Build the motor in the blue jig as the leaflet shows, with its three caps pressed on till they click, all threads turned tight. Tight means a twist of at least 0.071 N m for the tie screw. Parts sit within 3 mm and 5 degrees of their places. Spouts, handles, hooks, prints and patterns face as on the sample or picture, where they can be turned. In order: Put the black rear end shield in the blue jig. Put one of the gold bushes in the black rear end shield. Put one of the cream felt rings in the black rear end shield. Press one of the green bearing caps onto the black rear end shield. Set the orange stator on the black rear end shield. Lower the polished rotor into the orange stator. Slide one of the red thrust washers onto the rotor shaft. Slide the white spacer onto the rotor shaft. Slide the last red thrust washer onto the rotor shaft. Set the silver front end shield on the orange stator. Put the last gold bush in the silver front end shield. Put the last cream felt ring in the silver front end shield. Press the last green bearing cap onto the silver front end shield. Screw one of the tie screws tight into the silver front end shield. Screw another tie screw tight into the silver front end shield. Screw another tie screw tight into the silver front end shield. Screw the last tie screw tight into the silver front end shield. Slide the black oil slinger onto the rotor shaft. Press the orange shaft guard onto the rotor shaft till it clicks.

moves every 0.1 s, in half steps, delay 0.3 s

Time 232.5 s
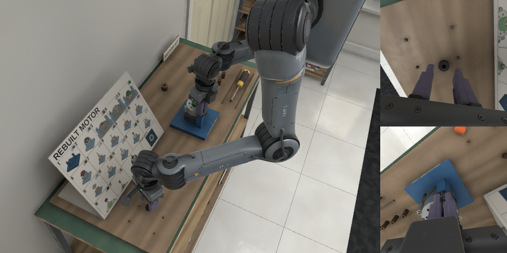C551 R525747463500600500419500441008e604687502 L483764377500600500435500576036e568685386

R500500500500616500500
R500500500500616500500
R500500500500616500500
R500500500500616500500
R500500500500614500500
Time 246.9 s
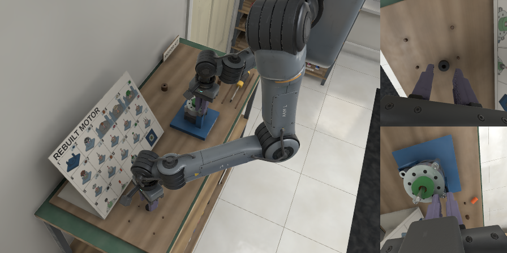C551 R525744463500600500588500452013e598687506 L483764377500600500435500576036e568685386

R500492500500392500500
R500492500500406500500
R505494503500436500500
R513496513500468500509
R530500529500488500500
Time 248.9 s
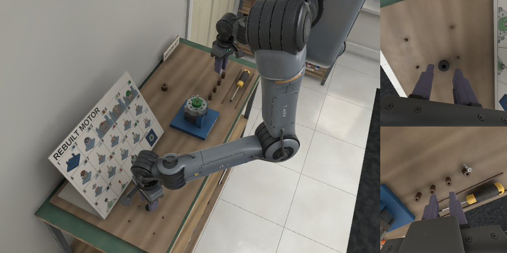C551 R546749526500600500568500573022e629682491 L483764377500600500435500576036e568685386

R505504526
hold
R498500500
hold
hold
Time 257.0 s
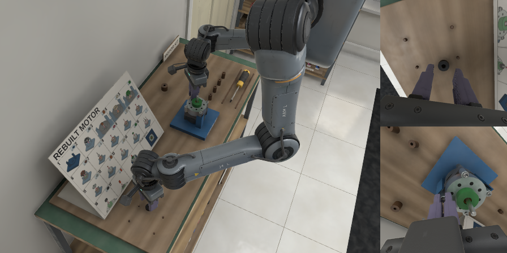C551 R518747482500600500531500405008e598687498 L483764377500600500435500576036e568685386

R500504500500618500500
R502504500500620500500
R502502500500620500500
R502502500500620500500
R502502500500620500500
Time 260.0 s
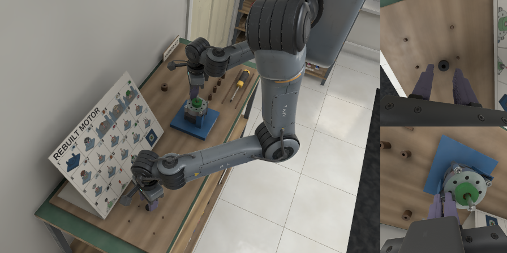C551 R518747482500600500506500400008e595687503 L483764377500600500435500576036e568685386

hold
hold
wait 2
R500486500500472500500
R500474500500442500500
R500480502500416500500
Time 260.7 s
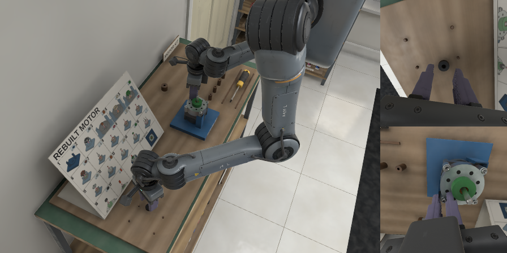C551 R518747482500600500482500402013e595687503 L483764377500600500435500576036e568685386

R500492500500396500500
R502500498500386500500
R500500500500384500500
R500500500498384500500
R500500500498386500500
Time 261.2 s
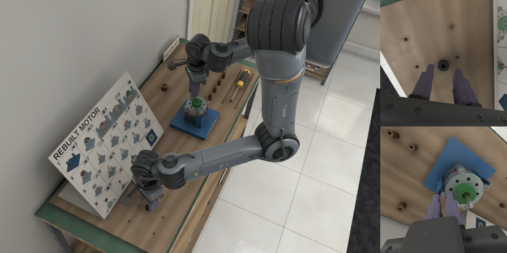C551 R518743482500600500542500409013e597687508 L483764377500600500435500576036e568685386

R500500498500386502500
R500500500500384502500
R500500500500384500500
R498500500500386500500
R500500500500384500500
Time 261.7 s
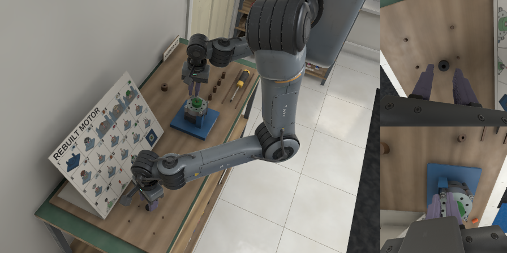C551 R518743482500600500600500496013e603687506 L483764377500600500435500576036e568685386

R502500500500384500500
R500500500500386500500
R498500500500384500500
R500500500500384500500
R500500500500384500500
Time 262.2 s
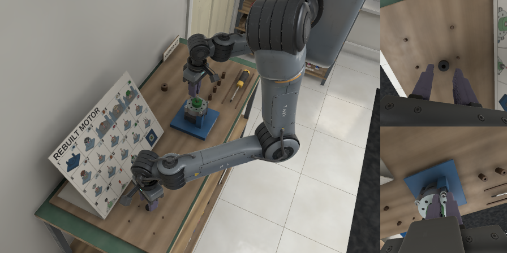C551 R518743482500600500558500582013e606687504 L483764377500600500435500576036e568685386

R500500500500384500500
R500500500500386500500
R500500500500386500500
R500500500500384500500
R498500500500384500500
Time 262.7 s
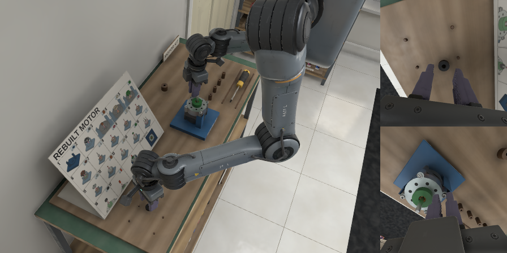C551 R518743482500600500444500583013e606687500 L483764377500600500435500576036e568685386

R500500500502384500500
R500500500502384500500
R500500500500384500500
R500500500500384500500
R500500500500386500500e489498487
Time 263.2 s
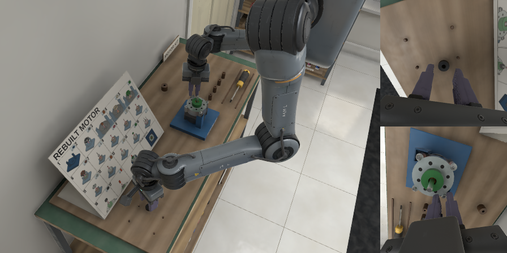C551 R518743482499600500401499487013e602687496 L483764377500600500435500576036e568685386

R500500500500386498500e499500496
R502500498500384498500e500500498
R500500498500384500500e502500502
R500504500500388502500e499502506
R500514502500410502500
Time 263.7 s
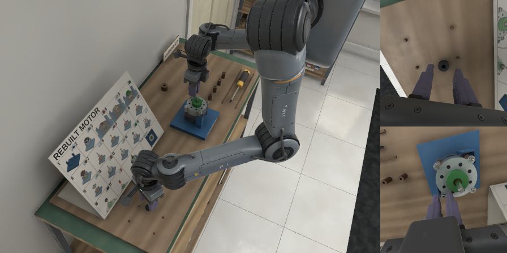C551 R518744482500600500466500406013e598687493 L483764377500600500435500576036e568685386

R500522502500436500494e489502530
R500516500500464500500e495502523
Re498500508
hold
hold
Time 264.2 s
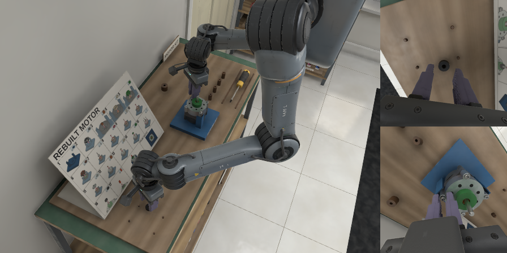C551 R518746482500600500553500415013e596687496 L483764377500600500435500576036e568685386

hold
R500500498500506500497
R500500498500528500500
R500500498500554500500
R500500498500582500500
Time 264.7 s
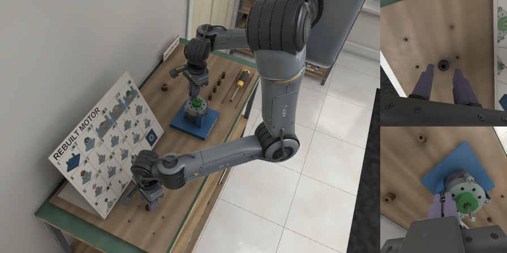C551 R518747482500600500557500418008e596687497 L483764377500600500435500576036e568685386

R500500498500604500500
R500500500500614500500
R500500500500616500500
R500500500500618500500
R500500500500616500500
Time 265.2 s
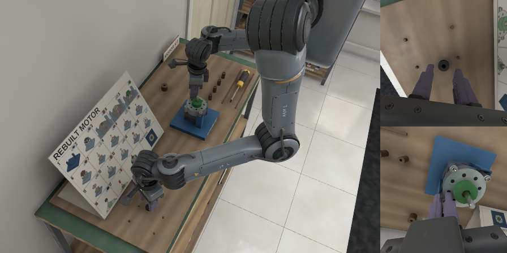C551 R518747482499600500491500400008e600687499 L483764377500600500435500576036e568685386

R500500500500616500500
R500500500500616500500
R500500502498616500500
R502500502498616500500
R502500502500616500500
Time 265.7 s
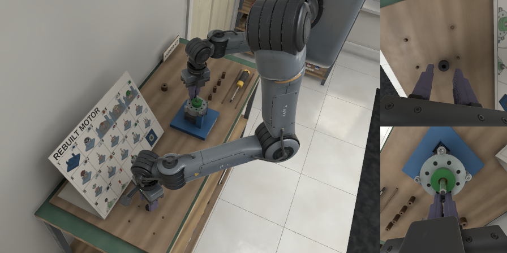C551 R518747482500600501407500464008e605687502 L483764377500600500435500576036e568685386

R502500502500614500500
R502500500500614500500
R502500500500616498500
R502500500500616498500
R502500500500616500500
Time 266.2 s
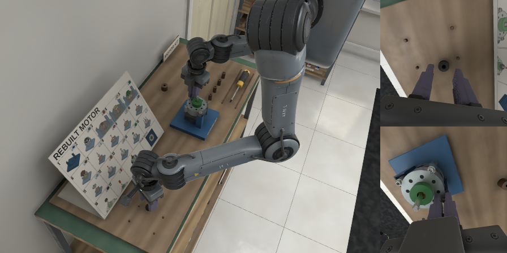C551 R518747482500600500426500567008e606687503 L483764377500600500435500576036e568685386

R502500500500616500500
R502500500500616498500
R502500500498616498500e475500501
R502500498500616500500
R502500498500616500500
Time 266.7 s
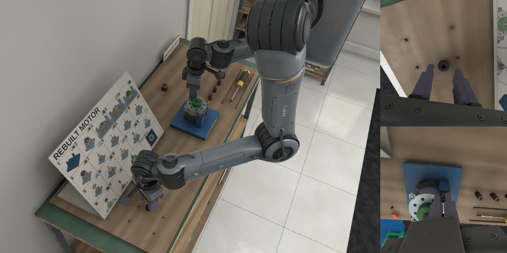C551 R518747482500600500527500596008e604687504 L483764377500600500435500576036e568685386

R502500498498614500500
R502500498498614500500
R502500498500616500500e482498496
R500500498500616500500e495498497
R500500498498616500500e499500496
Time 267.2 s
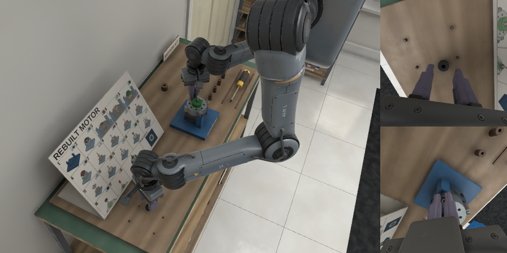C551 R518747482500600500598500520008e598687504 L483764377500600500435500576036e568685386

R500500498500616500500e500500498
R500498498500616500500e502500500
R500498500500614500500e502500498
R500498500500608500506e498502502
R500498500500590500500
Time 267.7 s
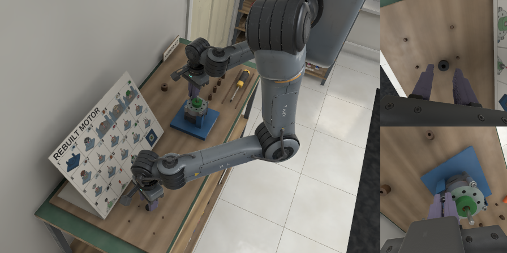C551 R518747482500600500562500421008e595687504 L483764377500600500435500576036e568685386

R500498500500566500500e496500501
R500498500500536500500
R502502502500512500500
hold
hold
